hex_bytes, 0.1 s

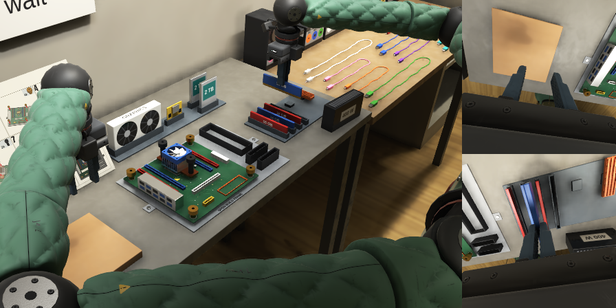R 171 677 1350, 0 100 1, 64 -1 77, 5. L -272 648 820, 0 100 0, 65 0 76, 42. Camera 823, 2 57 82, 100 -3 0

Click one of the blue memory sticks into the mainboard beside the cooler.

81C7027578008007FFFFF8047FD8038008007FF9D3
